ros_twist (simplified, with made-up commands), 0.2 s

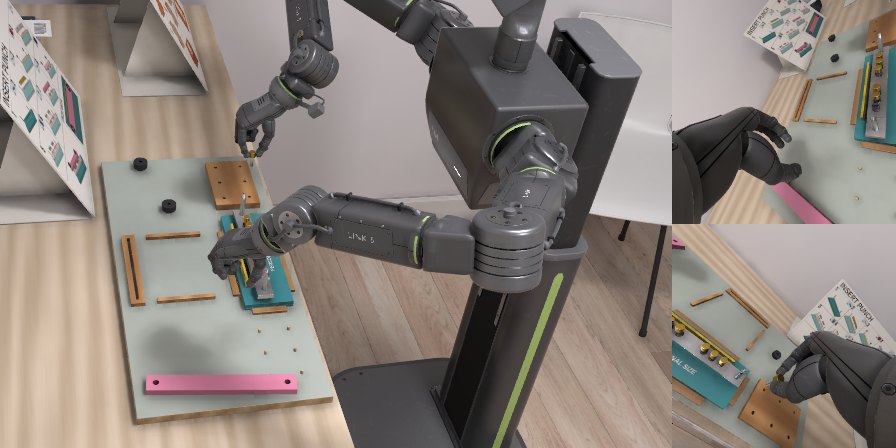R 446 -136 166, 0 0 -100, 100 -1 0, 3, tips 13 27 104, 13 48 106, 6 37 59, -8 34 53, -18 33 48. L 536 199 172, 1 0 -100, -76 64 -1, 30, tips 13 -18 105, 20 -61 105, 5 -61 105, -8 -34 56, -18 -33 50. Base. Camera 827 1305 1208, -29 -73 -62, -96 26 14

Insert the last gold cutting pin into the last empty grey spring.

right_twist: {linear: {x: 0.021, y: 0.229, z: 0.001}, angular: {x: -0.01, y: 0.01, z: 0.00}}
right_gripper: {position: 0.000}
right_thumb: {thumb_x: 0.000, thumb_y: 0.000, thumb_z: 0.000}
right_index: {index_x: 0.000, index_y: 0.000, index_z: 0.000}
right_middle: {middle_x: 0.000, middle_y: 0.000, middle_z: 0.000}
right_ring: {ring_x: 0.000, ring_y: 0.000, ring_z: 0.000}
right_little: {little_x: 0.000, little_y: 0.000, little_z: 0.000}
left_twist: {linear: {x: 0.001, y: 0.002, z: -0.001}, angular: {x: 0.00, y: 0.00, z: 0.00}}
left_gripper: {position: 0.030}
left_thumb: {thumb_x: 0.000, thumb_y: 0.000, thumb_z: 0.000}
left_index: {index_x: 0.000, index_y: 0.000, index_z: 0.000}
left_middle: {middle_x: 0.000, middle_y: 0.000, middle_z: 0.000}
left_ring: {ring_x: 0.000, ring_y: 0.000, ring_z: 0.000}
left_little: {little_x: 0.000, little_y: 0.000, little_z: 0.000}
cmd_vel: {linear: {x: 0.000, y: 0.000}, angular: {z: 0.00}}
